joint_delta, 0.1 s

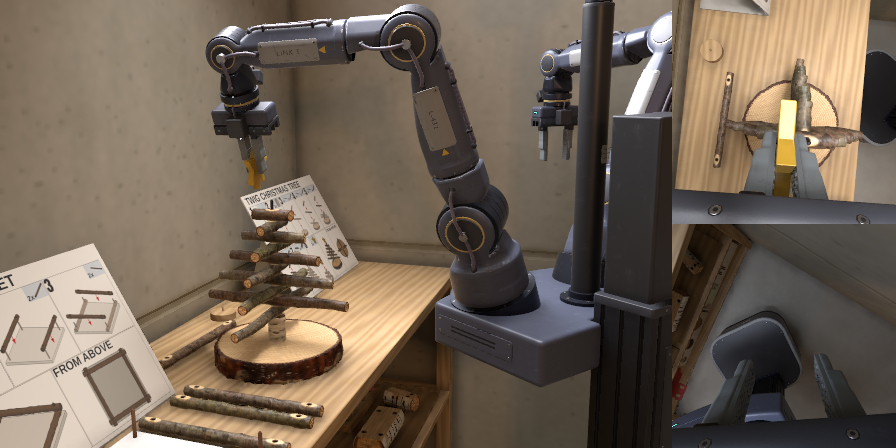R joints -8 -7 -12 102 -22 83 18, 332 -331 341, 0 0 -100, -34 -94 0, 50. L joints 31 4 -12 74 6 91 -98, 349 483 382, 20 -28 -94, -80 -59 0, 12. Torso joints 537. Base. Camera -842 1065 535, 83 -53 -20, -54 -84 -2

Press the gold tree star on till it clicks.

L498471501541494487500489 B500500500
